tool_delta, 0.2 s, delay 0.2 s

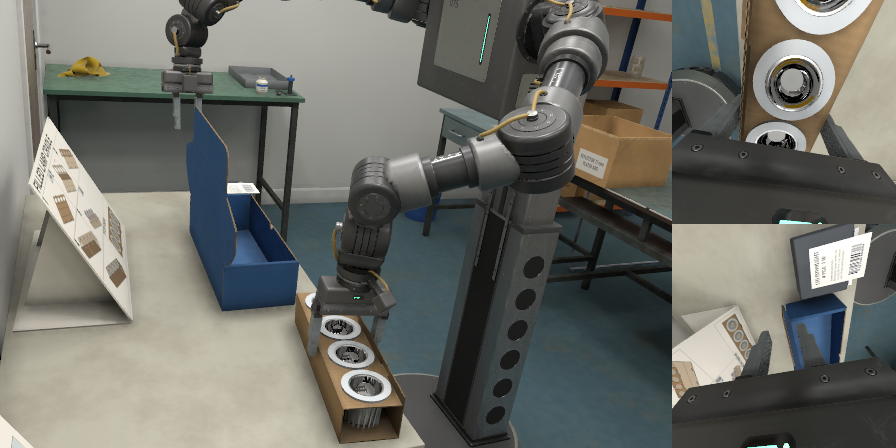R -306 387 1462, 6 98 -16, 93 0 36, 34. L 78 582 890, -5 100 -2, -97 -6 -25, 93. Base. Camera 633, 4 38 92, 99 -11 0

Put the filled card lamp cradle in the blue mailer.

R500500500 L493505457500500500495 B500500500
